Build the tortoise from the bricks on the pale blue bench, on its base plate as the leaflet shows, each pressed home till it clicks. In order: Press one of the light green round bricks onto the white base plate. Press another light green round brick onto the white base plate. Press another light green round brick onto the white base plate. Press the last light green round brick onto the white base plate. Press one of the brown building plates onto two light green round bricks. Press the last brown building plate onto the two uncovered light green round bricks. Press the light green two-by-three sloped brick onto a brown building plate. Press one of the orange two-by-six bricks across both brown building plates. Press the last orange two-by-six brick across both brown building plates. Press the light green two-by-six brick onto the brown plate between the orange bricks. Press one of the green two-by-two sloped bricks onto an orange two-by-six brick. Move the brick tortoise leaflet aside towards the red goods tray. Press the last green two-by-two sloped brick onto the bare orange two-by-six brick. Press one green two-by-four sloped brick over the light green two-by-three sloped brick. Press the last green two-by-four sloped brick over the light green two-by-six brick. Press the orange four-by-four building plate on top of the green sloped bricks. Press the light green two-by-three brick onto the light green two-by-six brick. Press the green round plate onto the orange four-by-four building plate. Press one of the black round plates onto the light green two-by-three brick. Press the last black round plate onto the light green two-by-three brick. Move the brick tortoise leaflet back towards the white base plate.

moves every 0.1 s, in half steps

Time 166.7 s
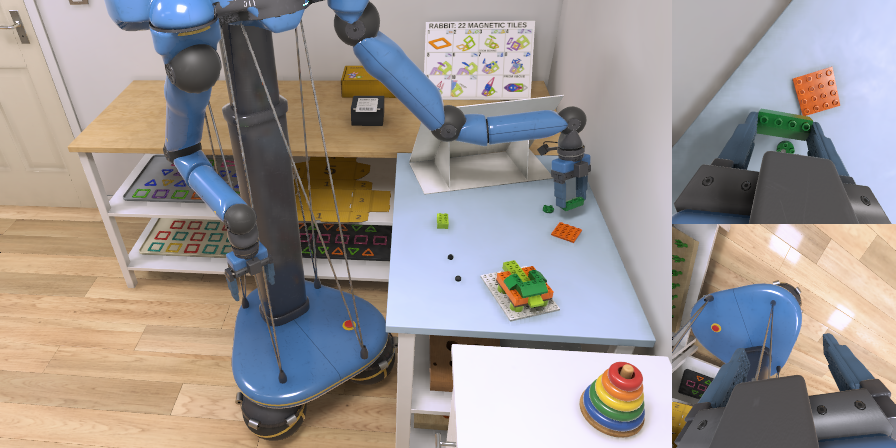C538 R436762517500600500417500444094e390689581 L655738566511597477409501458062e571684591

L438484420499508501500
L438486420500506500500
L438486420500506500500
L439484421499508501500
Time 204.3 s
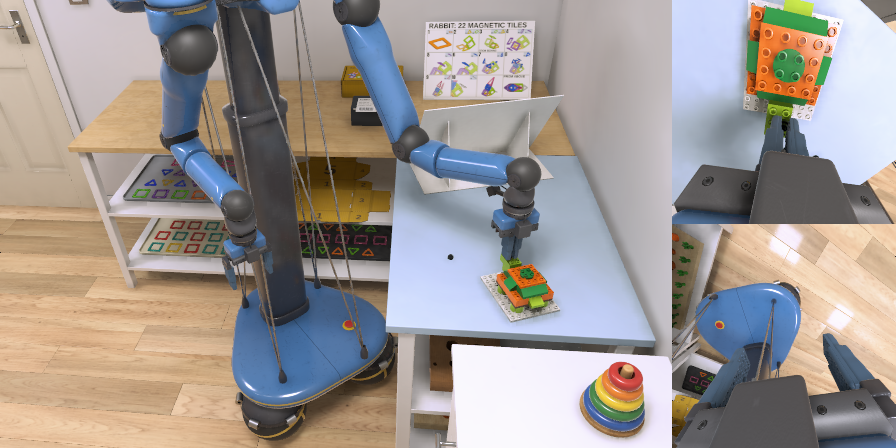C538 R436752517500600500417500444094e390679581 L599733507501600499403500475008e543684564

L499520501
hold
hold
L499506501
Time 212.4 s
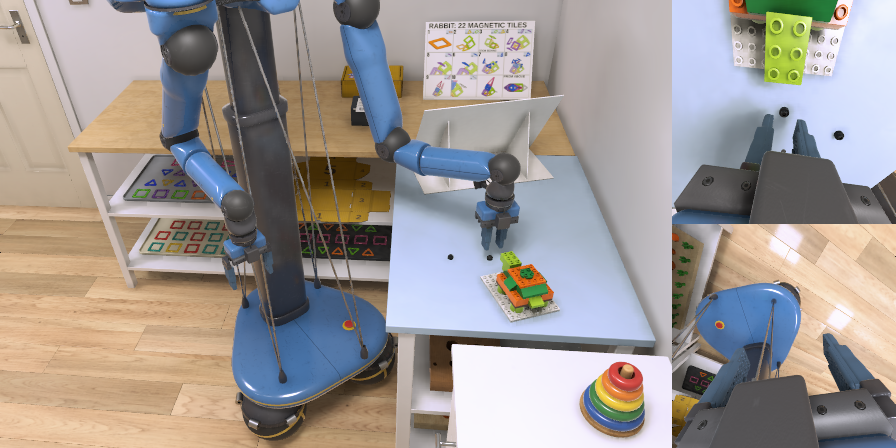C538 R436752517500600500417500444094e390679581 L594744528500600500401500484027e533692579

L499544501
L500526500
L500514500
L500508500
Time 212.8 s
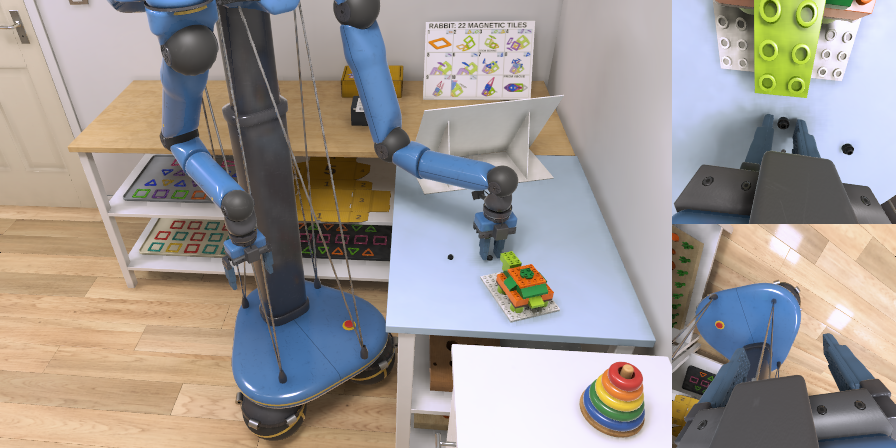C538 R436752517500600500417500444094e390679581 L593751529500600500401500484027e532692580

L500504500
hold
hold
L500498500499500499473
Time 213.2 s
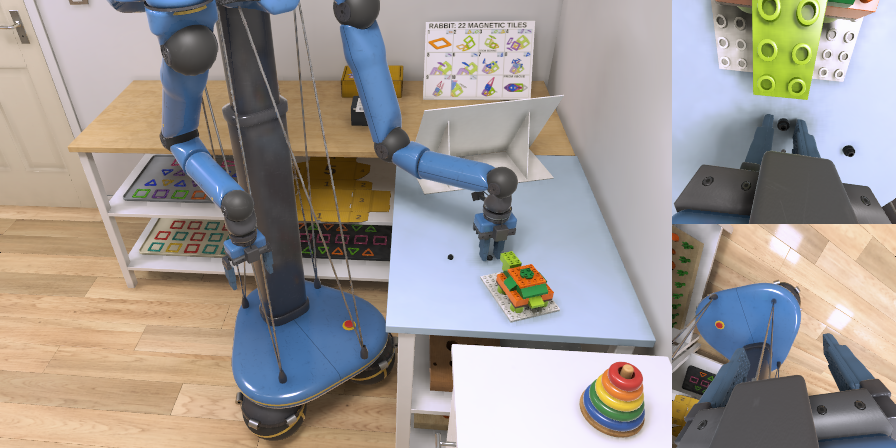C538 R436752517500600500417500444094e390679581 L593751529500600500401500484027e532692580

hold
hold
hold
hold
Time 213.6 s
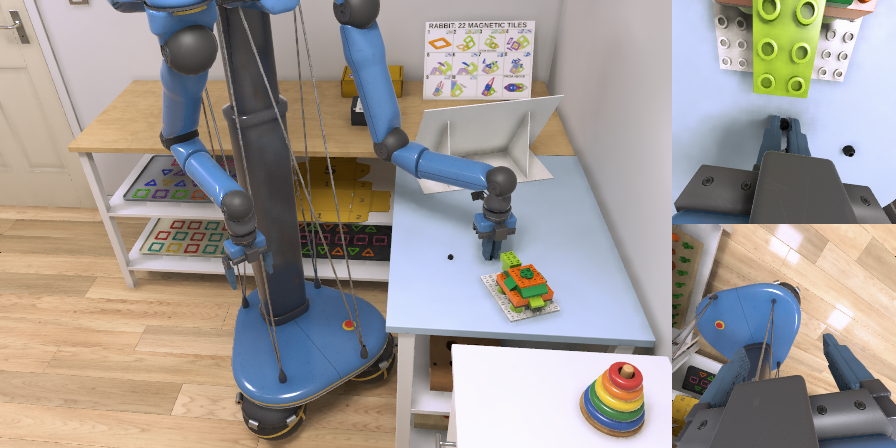C538 R436752517500600500417500444094e390679581 L593751529500600500401500484011e532693580

hold
hold
hold
L500488500
L500464500
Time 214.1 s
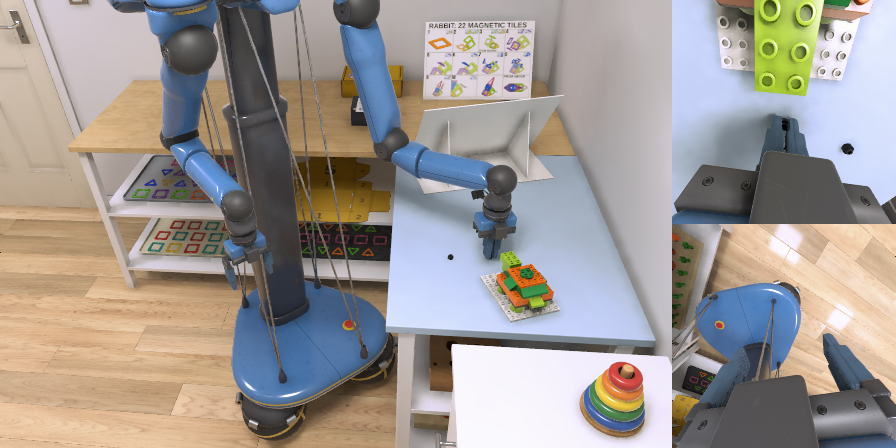C538 R436752517500600500417500444094e390679581 L593750529500600500401500484008e532693580

L503442491
L505428477501498501500
L510426460501496501500
L514432444500494500500
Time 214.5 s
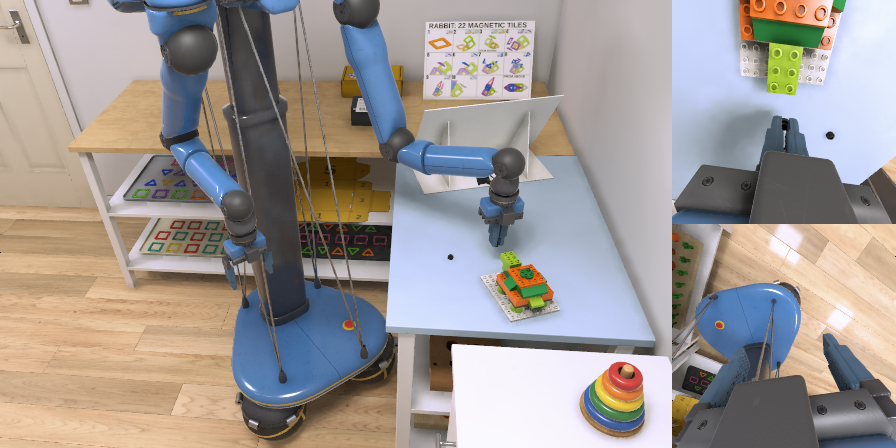C538 R436752517500600500417500444094e390679581 L595734522500600500402500481008e536691576

L515444437500492500500
L516454436500492500500
L514470447500494500500
L510492466500494500500
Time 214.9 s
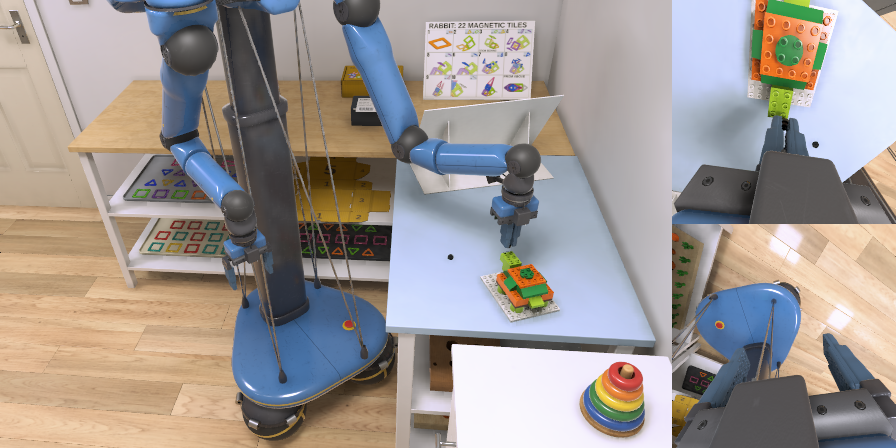C538 R436752517500600500417500444094e390679581 L598726510500600501403500476008e543685566

L505506480
L503506491
hold
L500500500
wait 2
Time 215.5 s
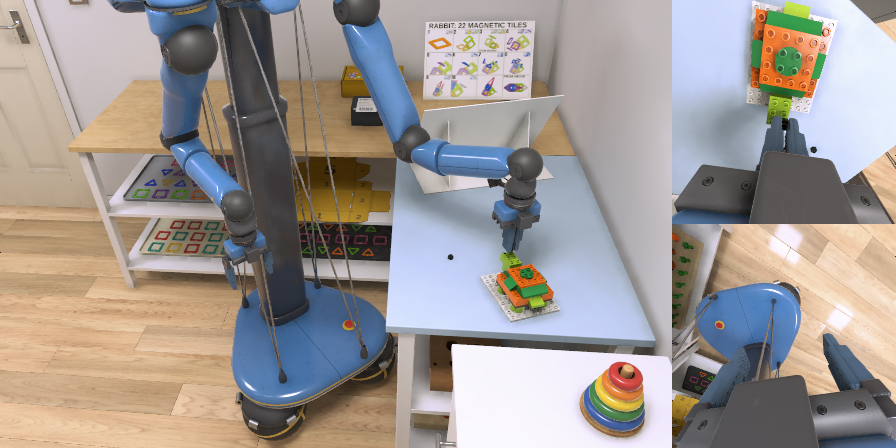C538 R436752517500600500417500444094e390679581 L598727508500600500403500475008e544684564

L500512500
L500524500
L500524500
L500516500
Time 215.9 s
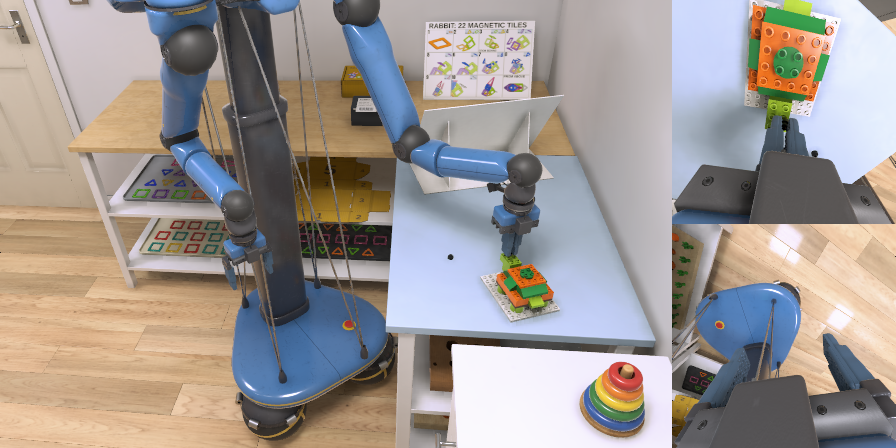C538 R436752517500600500417500444094e390679581 L598731508500600500403500475008e543684564

L500510500
hold
L500502500
hold
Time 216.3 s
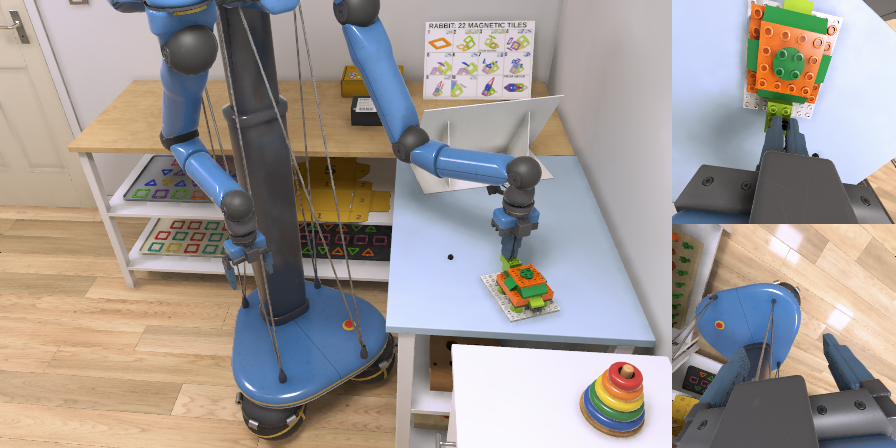C538 R436752517500600500417500444094e390679581 L598732508500600500403500475008e543684564

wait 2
L500500500
hold
L500502500
L500504500
L499506501
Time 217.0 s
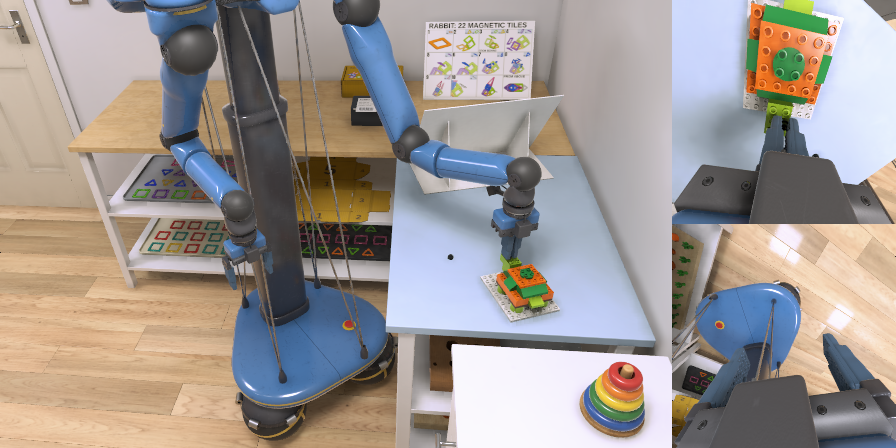C538 R436752517500600500417500444094e390679581 L598733508500600500403500475008e543684564

L499508501
L499514501
L499520501
L499522501
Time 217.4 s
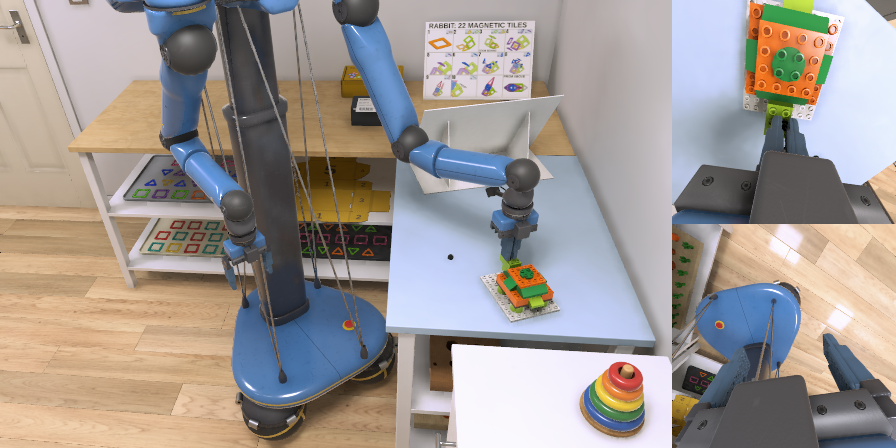C538 R436752517500600500417500444094e390679581 L598734508501600500403501475007e543684565

hold
hold
L500506500
L500500500500500500510
L500500500500500500509
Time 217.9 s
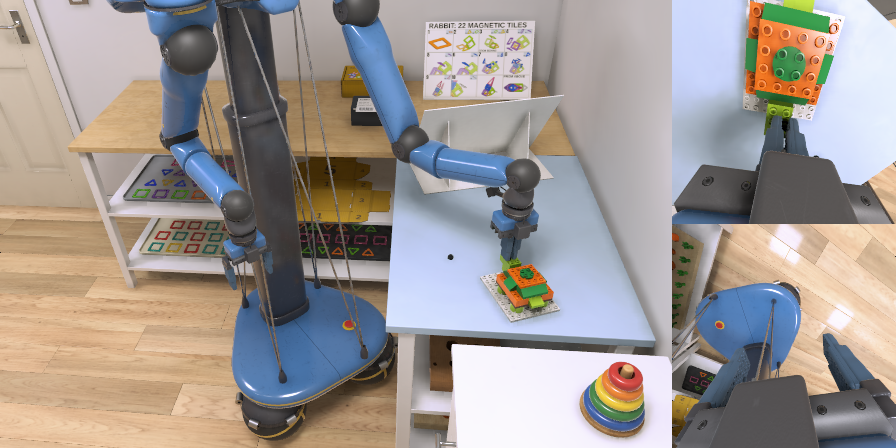C538 R436752517500600500417500444094e390679581 L598734508500600500403500475008e543685565

hold
hold
hold
hold
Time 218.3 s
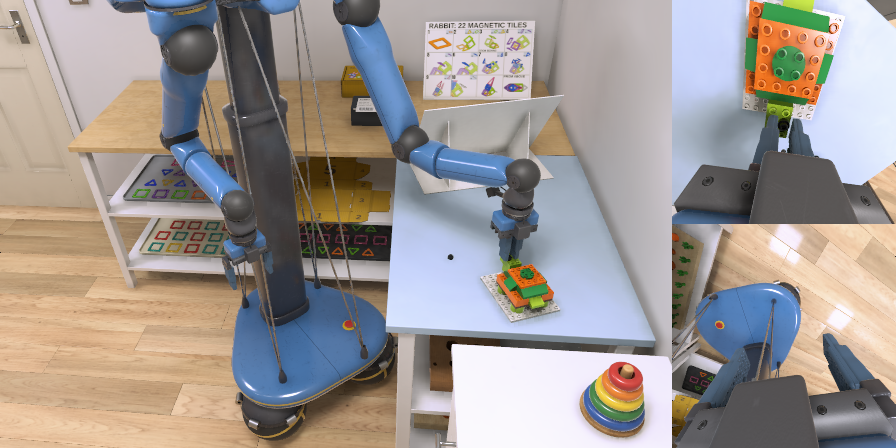C538 R436752517500600500417500444094e390679581 L598734508500600500403500475017e543685565

L499496501
L490480507500496500500
L479466516500490500509
L454476534500480500500
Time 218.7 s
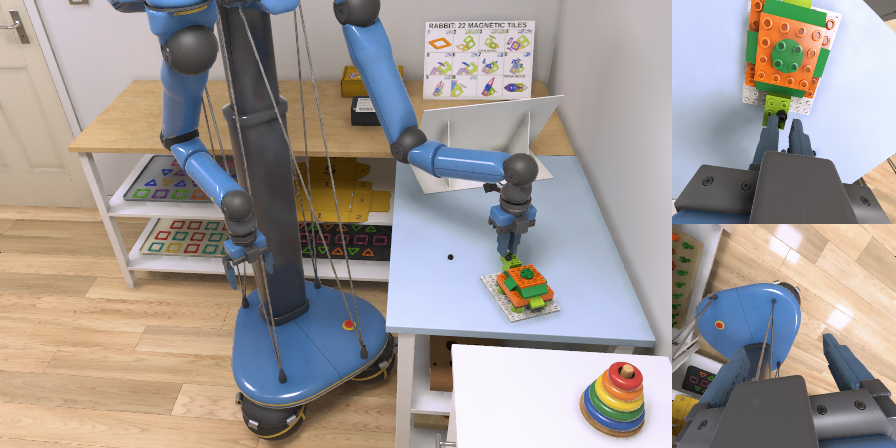C538 R436752517500600500417500444094e390679581 L596730509500600500404500472017e541686566

L432498549500472500500
L424518555500468500500
L425532554501468501500
L432540549500472503500
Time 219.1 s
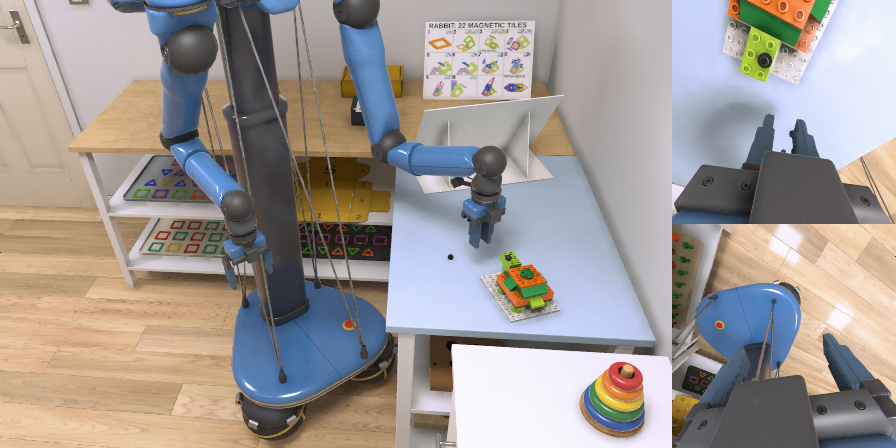C538 R436752517500600500417500444094e390679581 L581733521501600500413501451026e529693578

L441542543499474501500
L452538534500480500500
L461530527501484501500
L479516516
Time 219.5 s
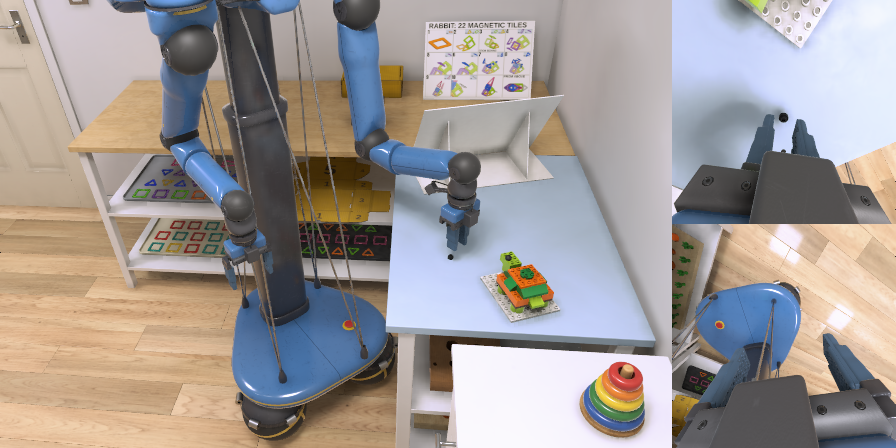C538 R436752517500600500417500444094e390679581 L570741529500600500422500437026e519696589

L495504506500498500500
L501500499
hold
hold
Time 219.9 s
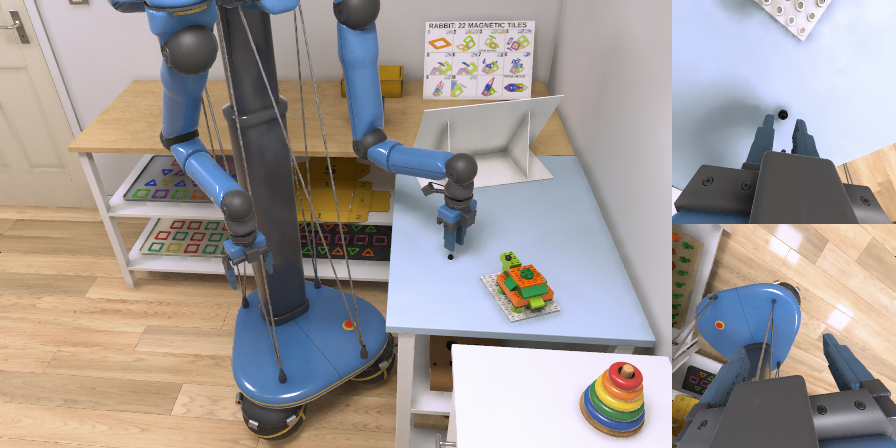C538 R436752517500600500417500444094e390679581 L569741529500600500423500437026e518696589

hold
L500526500
L500552500
L499546501
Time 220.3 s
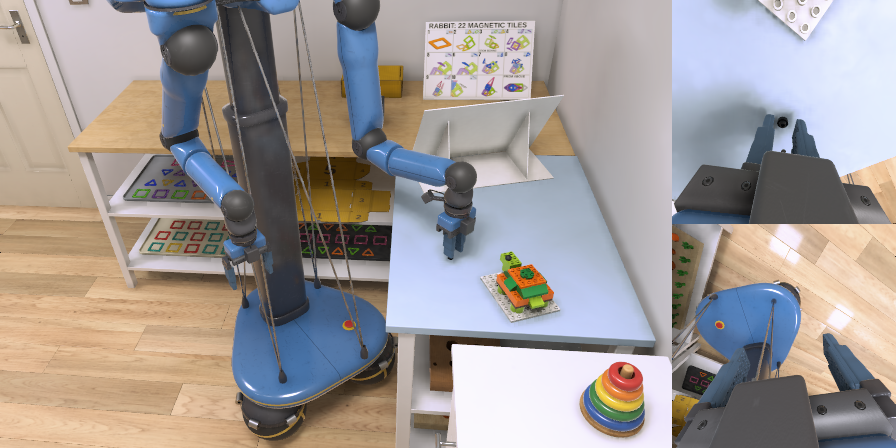C538 R436752517500600500417500444094e390679581 L569748529500600500423500437026e518696590

L500526500
L500514500
L500508500
hold
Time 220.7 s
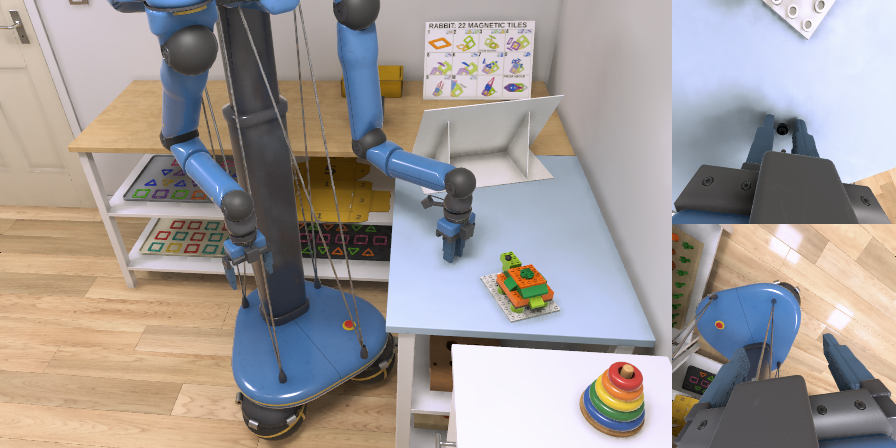C538 R436752517500600500417500444094e390679581 L569751529500600500423500437026e517696590

L500500500
L500500500500500500474
hold
hold
hold
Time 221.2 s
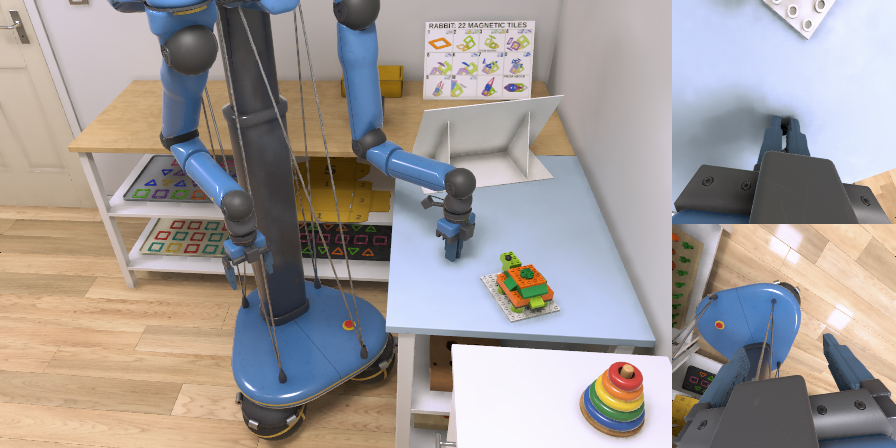C538 R436752517500600500417500444094e390679581 L569751529500600500423500437008e517696590

hold
hold
L500494500
L503470497500498500500
L507444496500492500500
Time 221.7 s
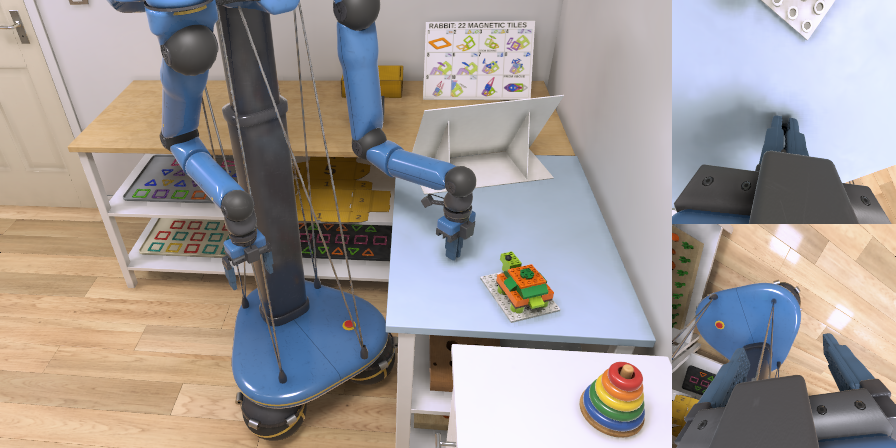C538 R436752517500600500417500444094e390679581 L569749529500600500423500436008e518696590

L521442489500480500500
L535452480500468500500
L542464476501462501500
L542470476500462500500
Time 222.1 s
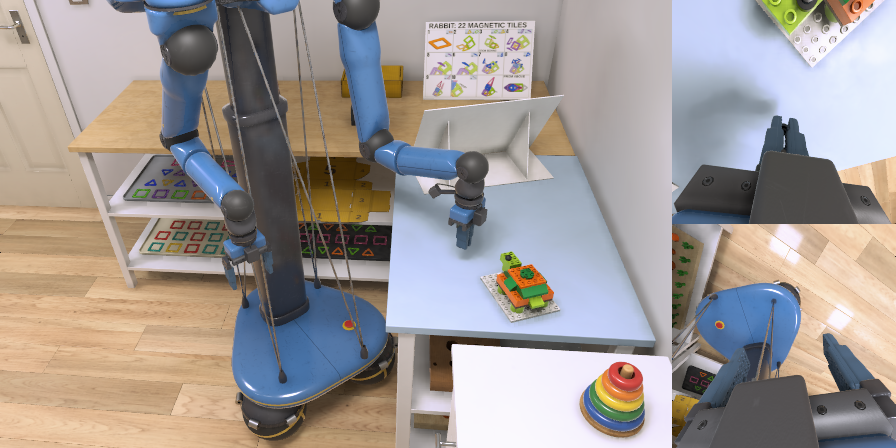C538 R436752517500600500417500444094e390679581 L576738525500600500438500421008e524695584

L542474476500462500500
L540476477500462500500
L540478477500462500500
L540478477500462500500
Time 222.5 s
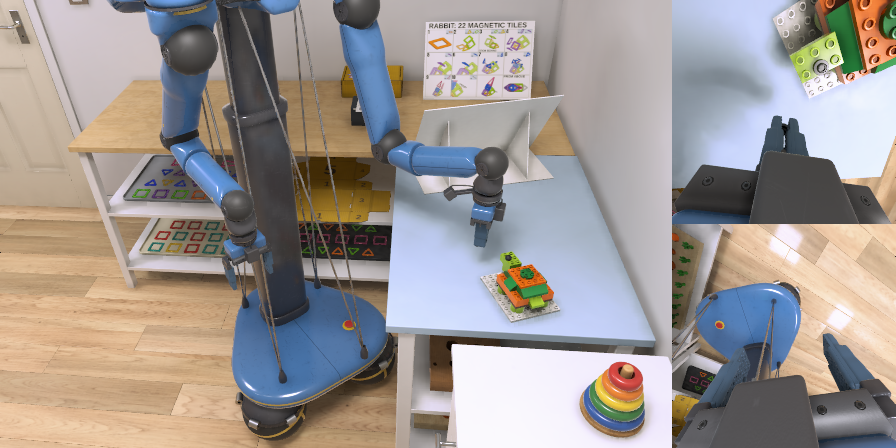C538 R436752517500600500417500444094e390679581 L585733520500600500464500407008e531692576

L542478476499462499500
L542478476499462499500
L540480477500462500500
L540480477500462500500
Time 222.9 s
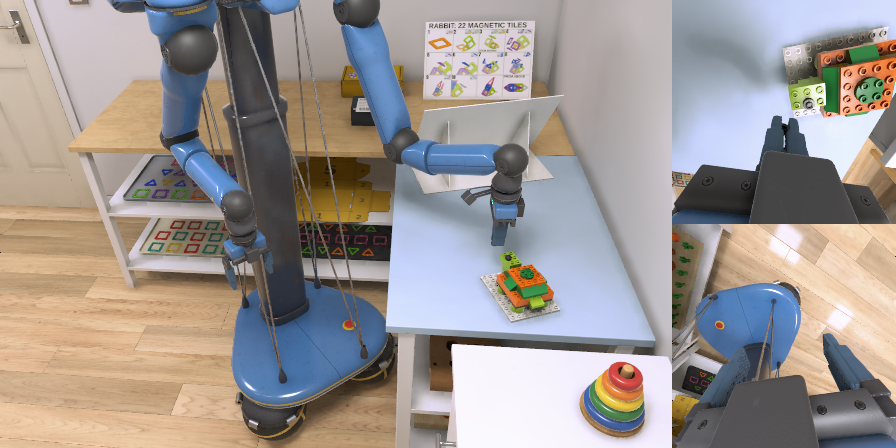C538 R436752517500600500417500444094e390679581 L594728515500600500492500400008e539688570

L540480477500464500500
L539484479500464500500
L532498483500468500500
L524510486499476499500
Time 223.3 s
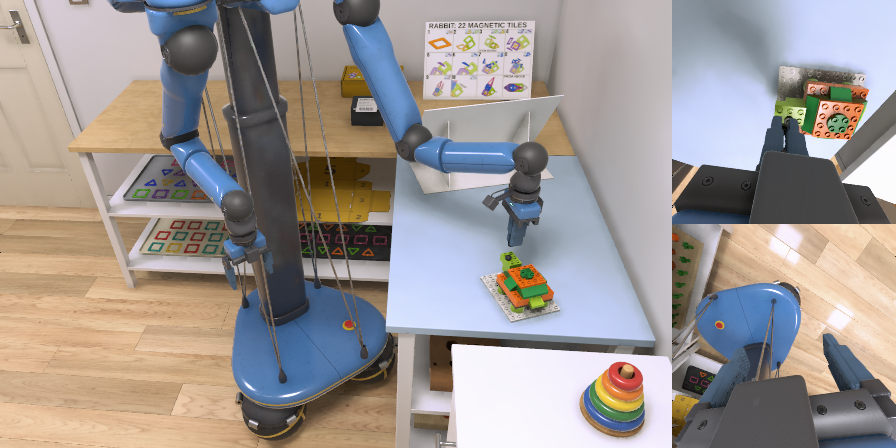C538 R436752517500600500417500444094e390679581 L602725510499600500519500402008e546683564

L512510492499488499500
L506504497
L501502499
hold
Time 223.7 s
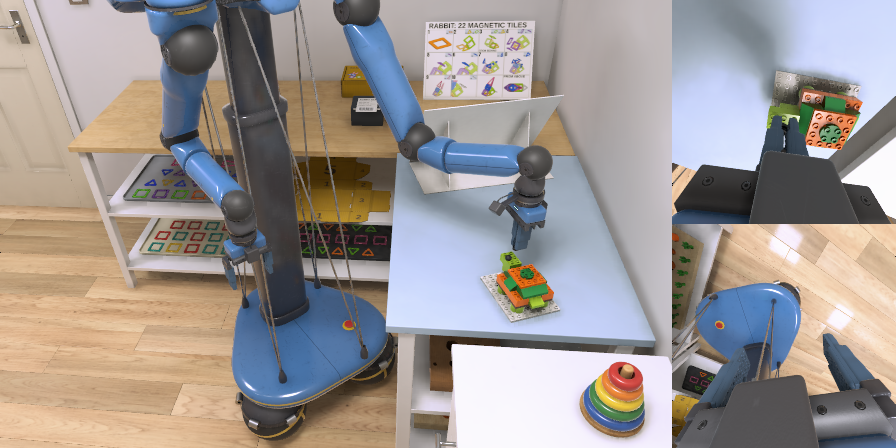C538 R436752517500600500417500444094e390679581 L604727509500600499524499403008e547682564

hold
hold
L500510500
L500520500
L500522500
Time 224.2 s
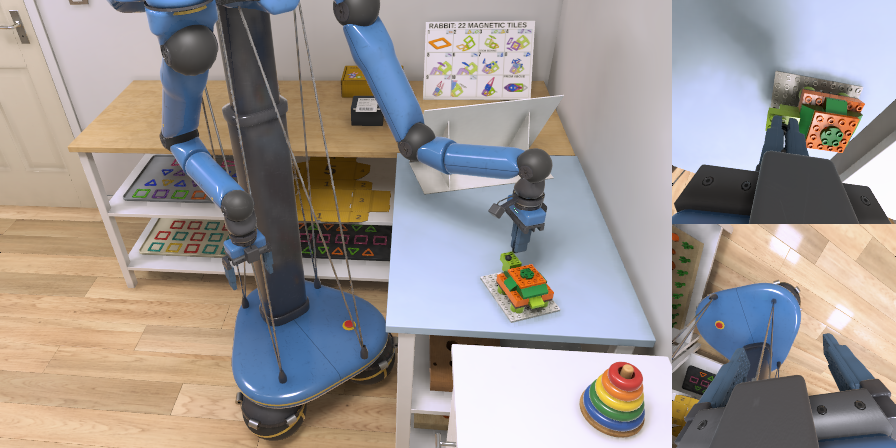C538 R436752517500600500417500444094e390679581 L604729509500600499524500403008e547683564

L500518500
L500510500
hold
L499500499
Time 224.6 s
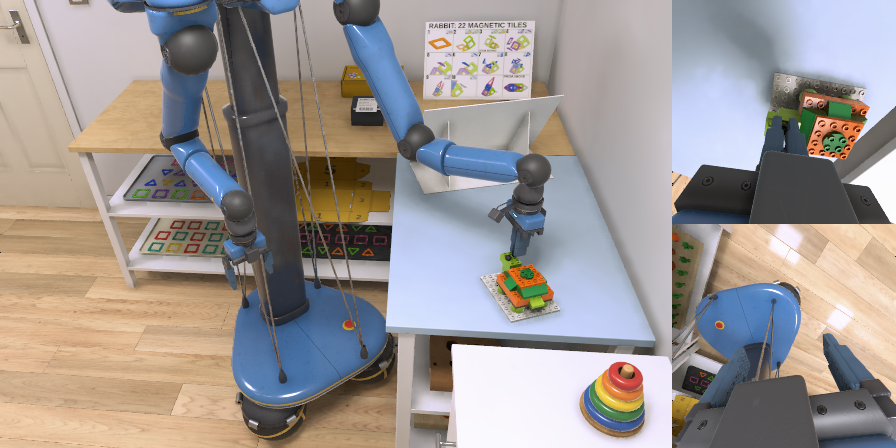C538 R436752517500600500417500444094e390679581 L604732509500600499524499403008e546683564

hold
L500500500
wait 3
L500502500
L500504500
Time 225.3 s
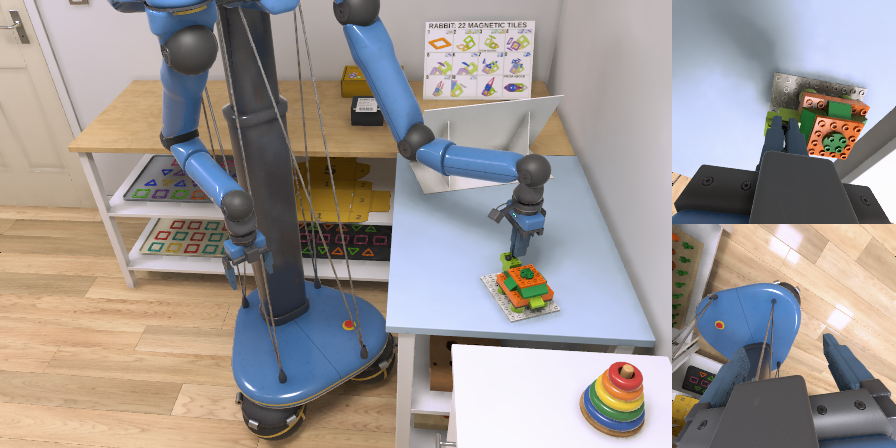C538 R436752517500600500417500444094e390679581 L604732509500600499524499403008e546683564

L500504500
L500504500
L499506501
L499510501
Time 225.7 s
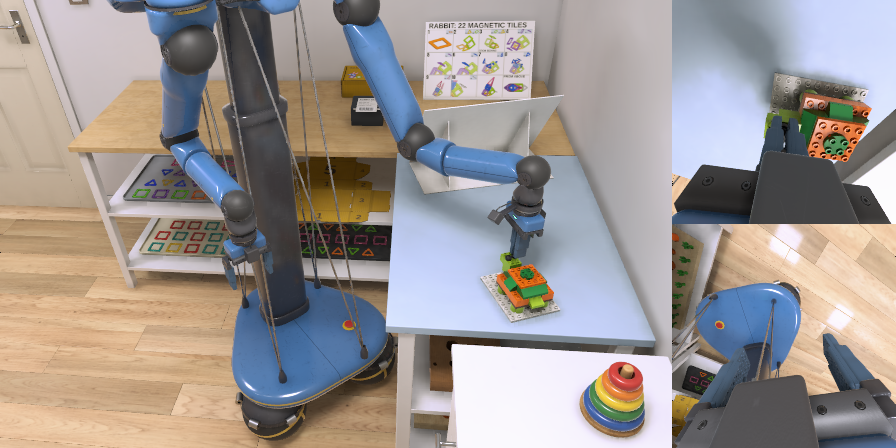C538 R436752517500600500417500444094e390679581 L604733509500600499524499403008e546683564

L499514501501500501500
L499514501
hold
hold
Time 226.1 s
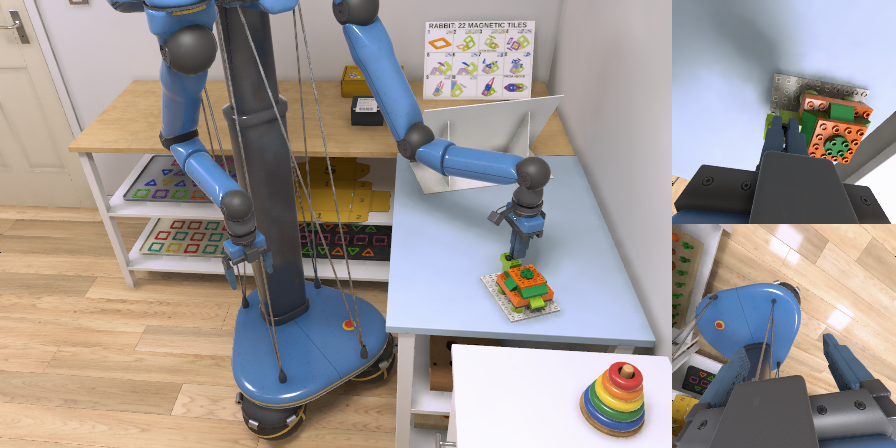C538 R436752517500600500417500444094e390679581 L604734509500600499524500403008e547683564

L499506501
L500500500500500500510
L500500500500500500509
hold
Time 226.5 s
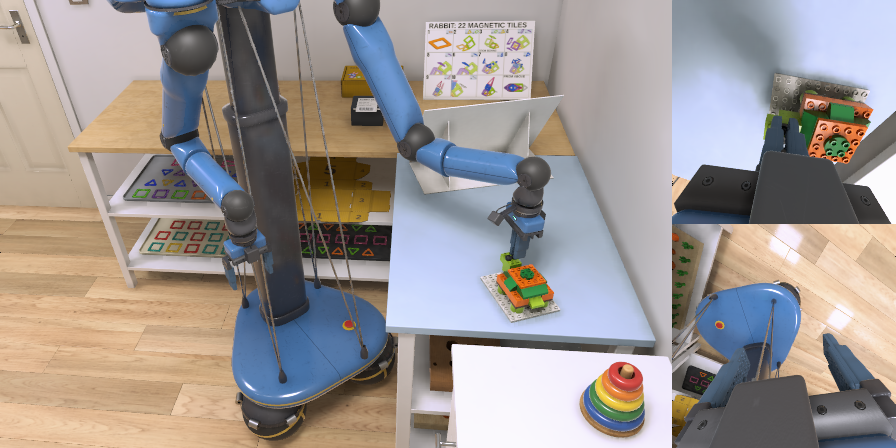C538 R436752517500600500417500444094e390679581 L604734509500600499524500403008e546683564

hold
hold
hold
L500496503
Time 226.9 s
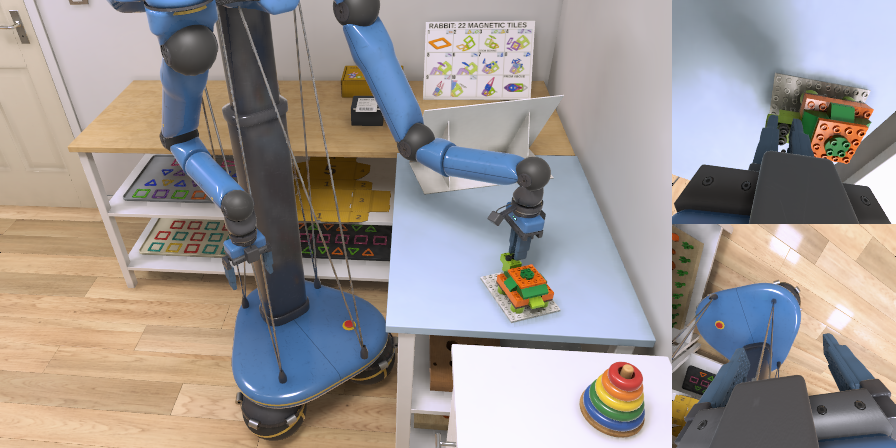C538 R436752517500600500417500444094e390679581 L604734509500600500524500403017e546683564

L500478508500500497500
L502462521498500493540
L506462546497500489540
L510468572494500483540
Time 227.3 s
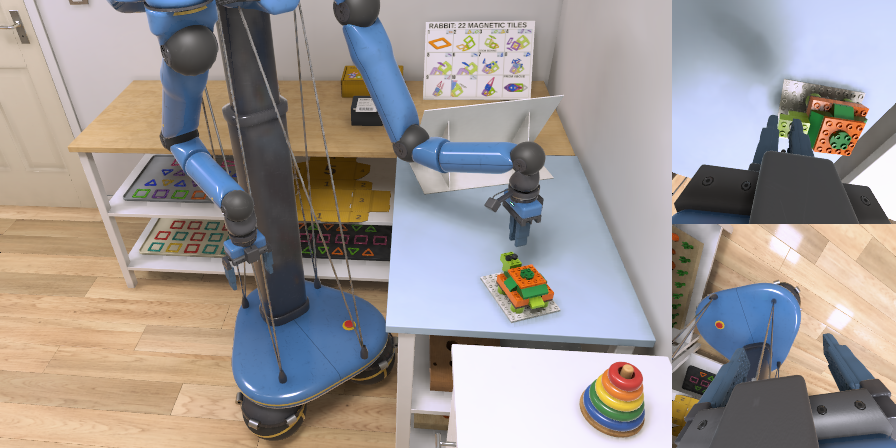C538 R436752517500600500417500444094e390679581 L605727516506600497524496403019e544685568

L512476587491502481540
L512480590492502479540
L512484590492502479539
L512486587492504479500
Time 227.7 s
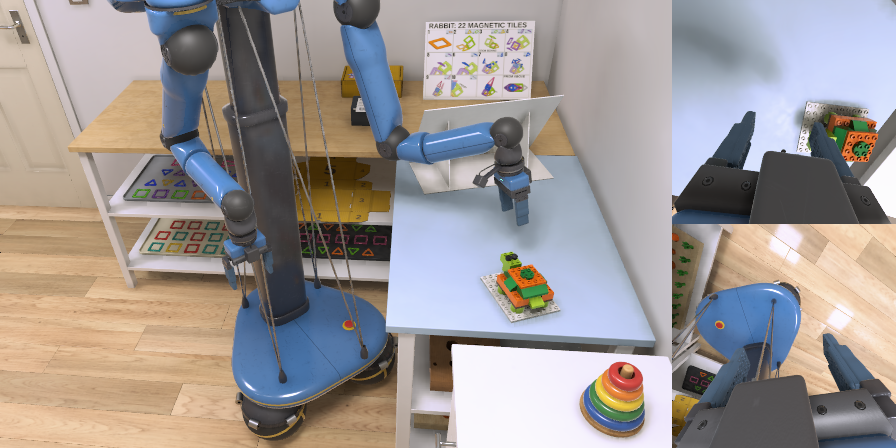C538 R436752517500600500417500444094e390679581 L608722536522597490521485403077e534692582

L511490582494504480500
L510492575494502480500
L508494562495502485500
L506496549497502489500
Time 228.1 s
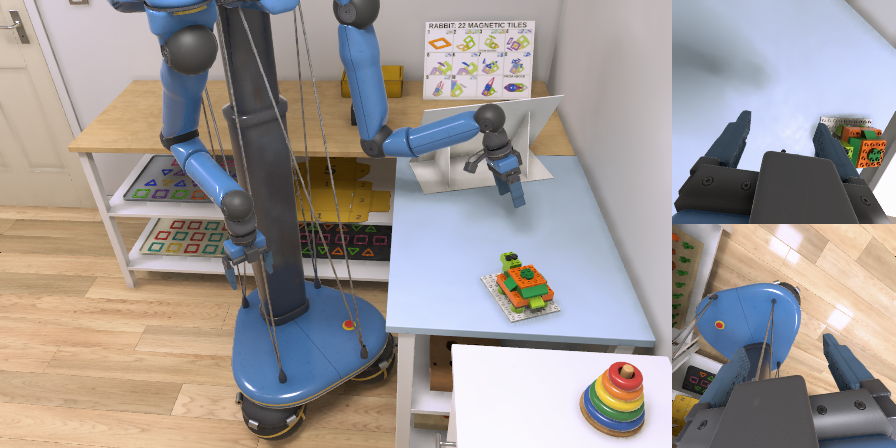C538 R436752517500600500417500444094e390679581 L609721550533593485517479404080e524696591

L505498527498502493500
L500502508
hold
hold
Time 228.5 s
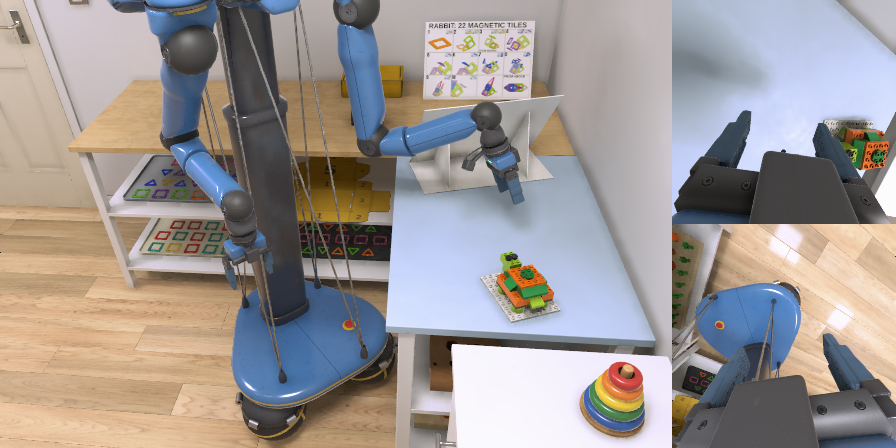C538 R436752517500600500417500444094e390679581 L610721554536592484515478404080e521696593

hold
B503497500
B508493500
B515487500
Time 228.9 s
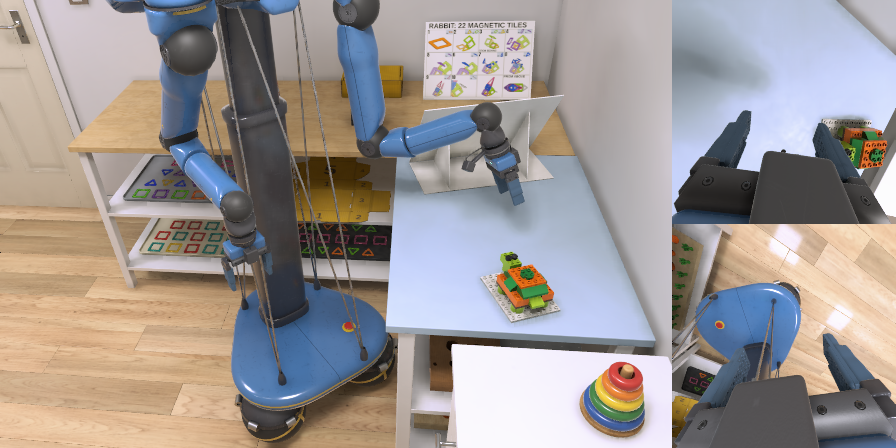C538 R436752515500600500417500444094e390679579 L610721551535592484515477404080e521696591

B521482500
B526476500
B530472501
B534469501
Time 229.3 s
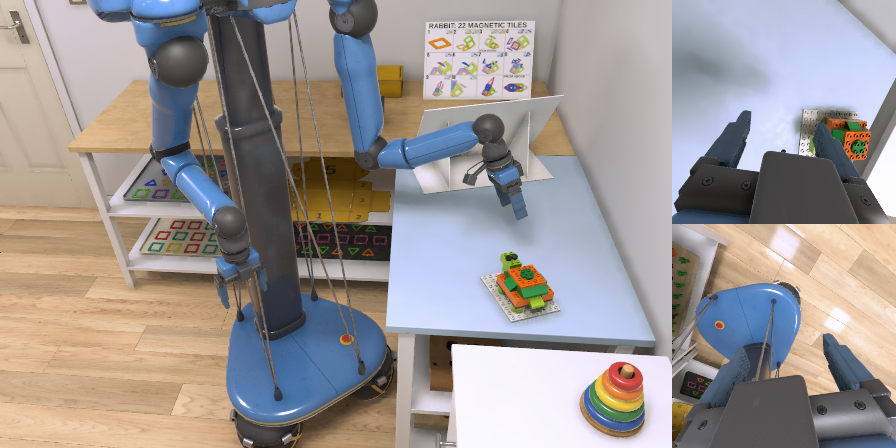C538 R434752498500600500417500444094e388679564 L607721535536592484515478404080e519696577

B538467500
B541464500
B542462501
B543461501
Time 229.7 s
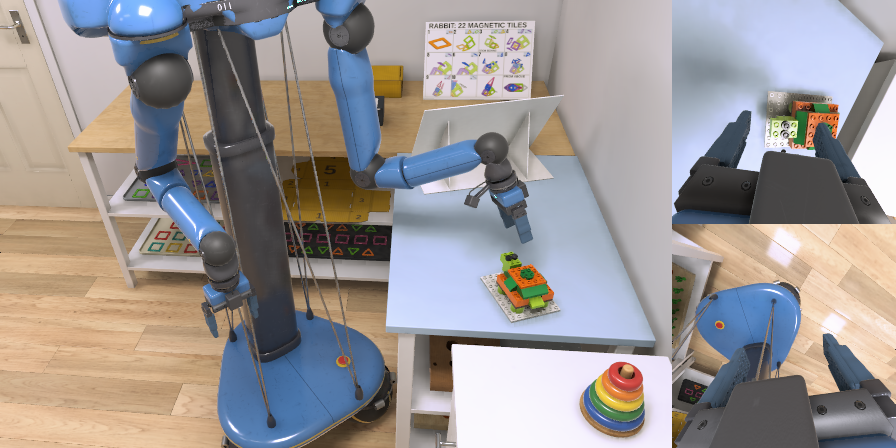C538 R431752477500600500417500444094e385679541 L605721514535592484515478404080e515696553

B543462500
B543462500
B541463500
B539465501
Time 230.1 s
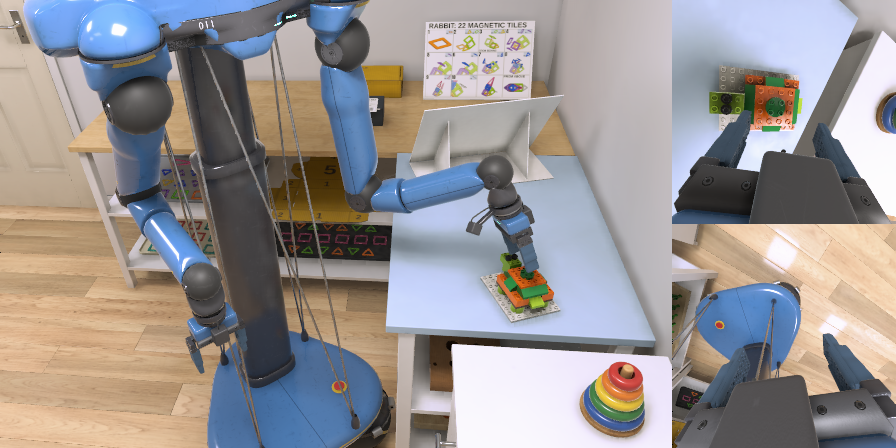C538 R427752449500600500417500444094e381679516 L601721486536592484515478404080e512696528

B536468501
B532472500
B527476500
B522480500
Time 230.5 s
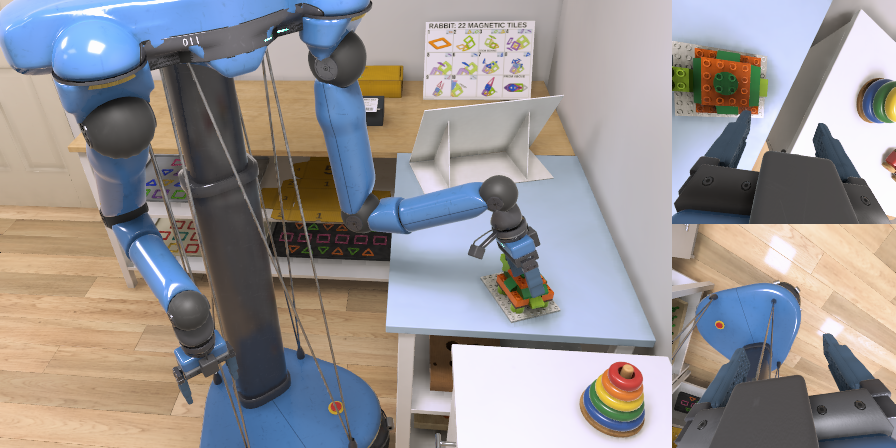C538 R425752431500600500417500444094e379679497 L598721468536592485516478404080e510696509

B517484500
B511490500
B505495500
hold
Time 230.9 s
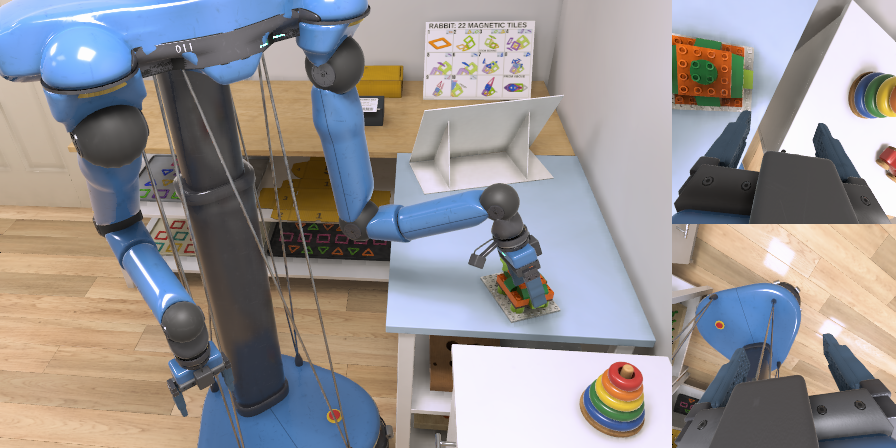C538 R424752425500600500417500444094e378679489 L597721462536592485516478404080e508696502

hold
hold
hold
hold
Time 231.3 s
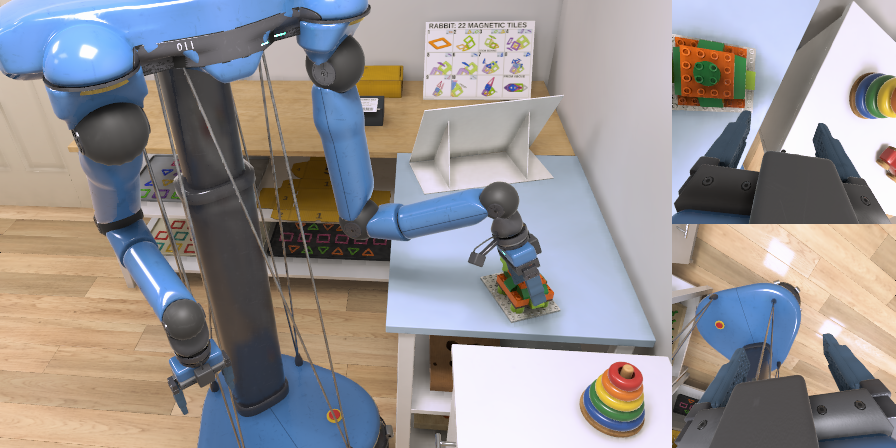C538 R424752426500600500417500444094e378679490 L597721463536592484516478404080e508696502

hold
hold
hold
L502492532504500501500
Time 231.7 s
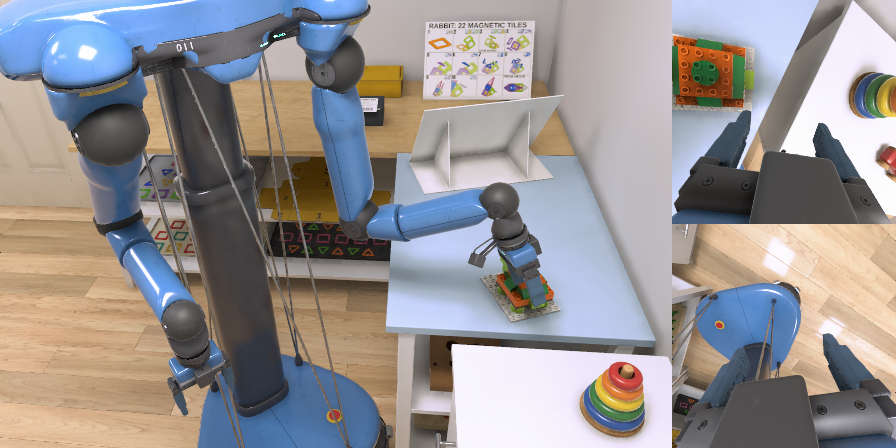C538 R424752426500600500417500444094e378679489 L597721464535592485515478404080e508696502

L506484563508502500500
L507480586510502501500
L507478600514500502500
L509476607516500501500
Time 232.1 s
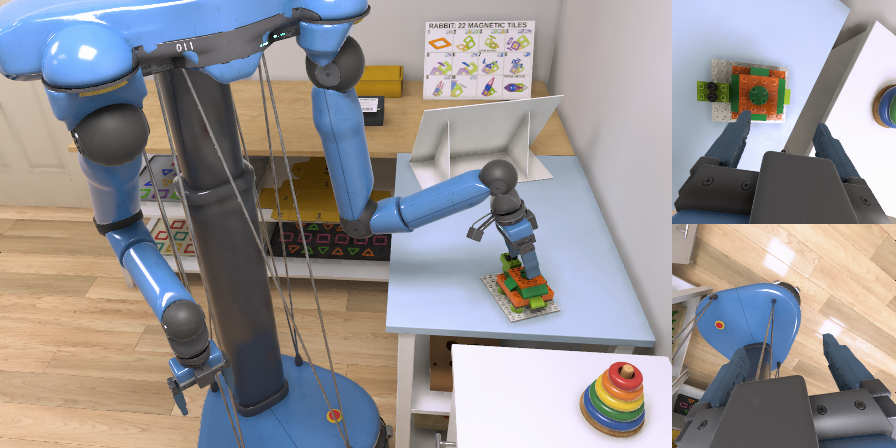C538 R424752426500600500417500444094e378679489 L599716484535593492515487402080e509696504

L509474607516502501500
L510474609516502501500
L510474609516500501500
L510474609516500501500
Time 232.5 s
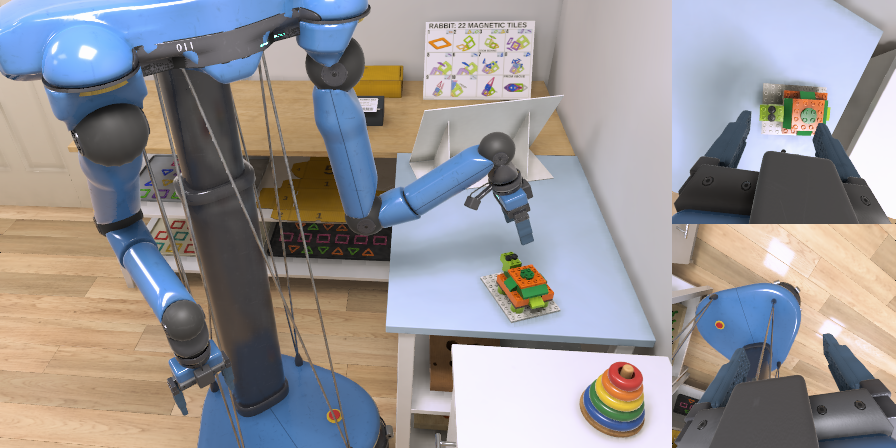C538 R424752426500600500417500444094e378679489 L601710507534594502513497401080e512696506

L510474609516500501500
L510472609516500501500
L509474607517502499500
L509474607517502499500
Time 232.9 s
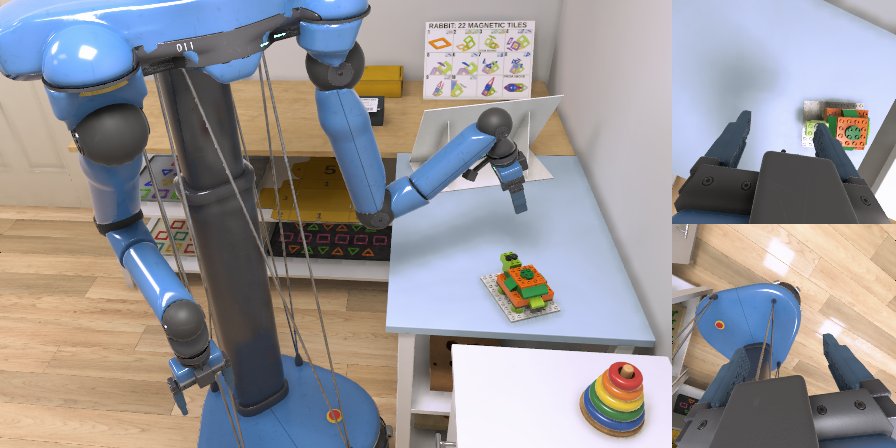C538 R424752426500600500417500444094e378679489 L603705531534593512512509401080e518695510

L510474609514500500500
L510474609514500500500
L510472609517500499500
L509472607517500499500
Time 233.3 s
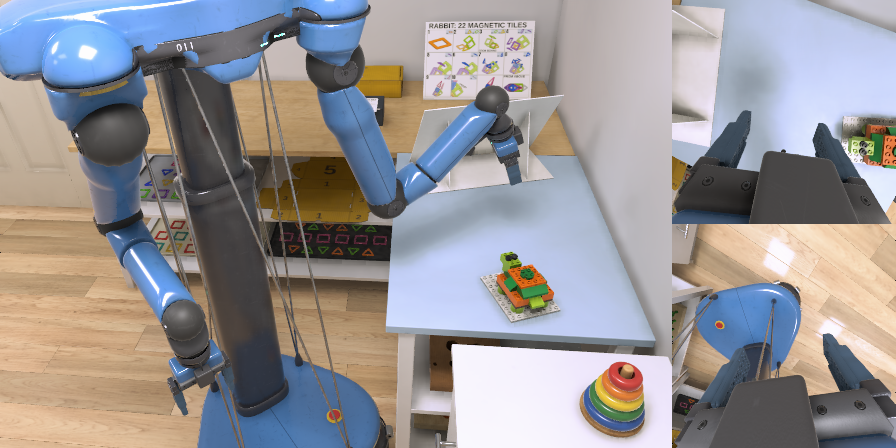C538 R424752426500600500417500444094e378679489 L606699555535591522512519403080e525692516

L510472606516500498500
L510472606516500498500
L509472607516500498500
L510472609514500497500
